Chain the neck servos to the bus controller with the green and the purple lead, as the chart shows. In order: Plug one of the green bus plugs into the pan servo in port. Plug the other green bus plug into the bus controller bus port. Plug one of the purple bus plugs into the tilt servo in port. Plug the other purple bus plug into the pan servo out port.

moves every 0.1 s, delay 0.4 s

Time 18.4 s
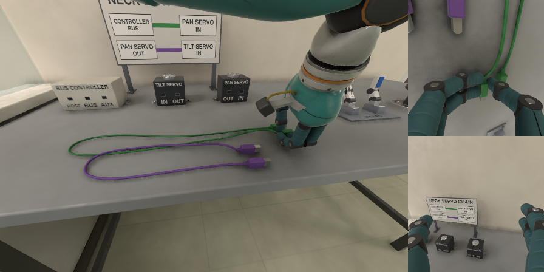C533 R554431322465506594594498535126t500425646i512574647m488574647e602496256 L543545316515590541486461591005t500523647i512502637m488500639e462479305 E514533

L498488510492491490500
L498493513491491488500
L497497515491490487500
L496499515491490487500
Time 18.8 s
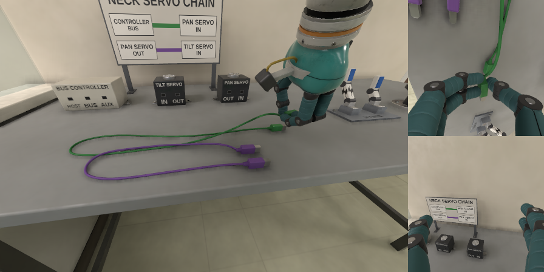C533 R554431322465506594594498535126t500425646i512574647m488574647e602496256 L543534318522591536475470592005t500523647i512502637m488500639e456476307 E514533

L497499515491490487500
L497499515491490487500
L497500515491490487500
L497500516491489487500
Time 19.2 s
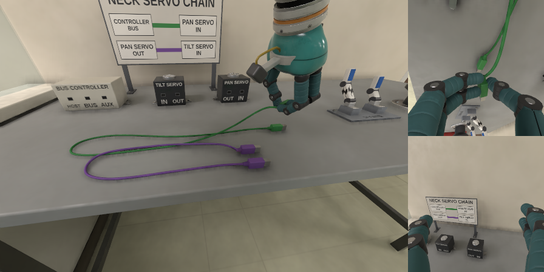C533 R554431322465506594594498535126t500425646i512574647m488574647e602496256 L542531324534590528457489590005t500523647i512502637m488500639e448479308 E514533

L497500515491489487500
L496500515492490488500
L496500515492490488500
L497499514491490487500
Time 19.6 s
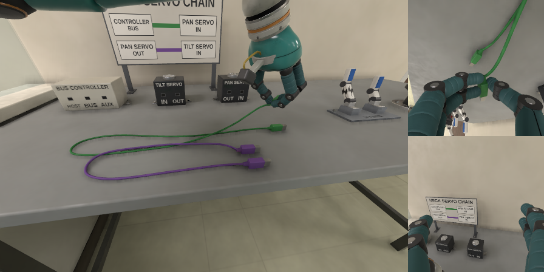C533 R554431322465506594594498535126t500425646i512574647m488574647e602496256 L541531331547585522443511582005t500523647i512502637m488500639e440484308 E514533

L497500514491490487500
L497500515491490487500e489511496
L497500515491489487500
L498500514491489487500
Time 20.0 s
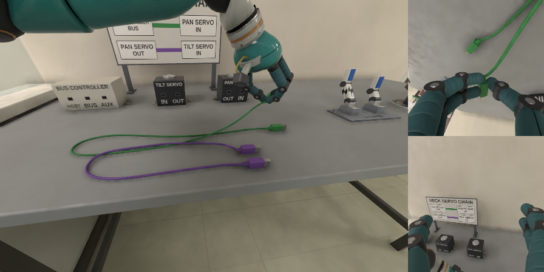C533 R554431322465506594594498535126t500425646i512574647m488574647e602496256 L540530337560578519435533569005t500523647i512502637m488500639e434490306 E514533

L497500514491490487500
L497500514491490487500
L497500515491490487500
L498500514491490487500
